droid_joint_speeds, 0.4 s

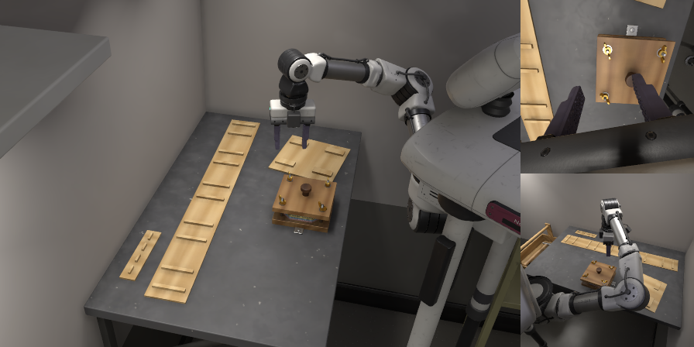R joints 46 111 -63 109 120 -106 112, 621 101 191, 0 -1 -100, -62 -78 0, 60. Torso joints 521. Base. Camera -222 960 987, 60 -53 -60, -66 -75 1

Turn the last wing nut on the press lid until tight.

done
